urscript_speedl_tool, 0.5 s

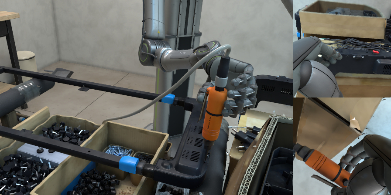R 149 244 462, -62 -2 -79, 78 4 -62, 38, tips 17 27 148, 25 83 149, 6 83 149, -15 83 145, -33 80 130. L 686 289 748, -65 76 -1, 10 10 99, 114, tips 18 13 147, 25 -124 148, 5 -124 149, -15 -125 145, -33 -123 122. Camera 596, 2 46 89, 100 -4 0

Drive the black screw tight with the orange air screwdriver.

speedl(in_tool([0.009, -0.001, -0.001, 0.00, 0.00, 0.00]), a=5) # right
rq_move(204) # right
set_thumb([0.002, 0.002, -0.002]) # right
set_index([0.000, 0.000, 0.000]) # right
set_middle([0.000, 0.000, 0.000]) # right
set_ring([0.000, 0.000, 0.000]) # right
set_little([0.000, 0.000, 0.000]) # right
speedl(in_tool([0.000, 0.001, -0.001, 0.00, 0.00, 0.00]), a=5) # left
rq_move(0) # left
set_thumb([0.000, 0.000, 0.000]) # left
set_index([0.000, 0.000, 0.000]) # left
set_middle([0.000, 0.000, 0.000]) # left
set_ring([0.000, 0.000, 0.000]) # left
set_little([0.000, 0.000, 0.000]) # left
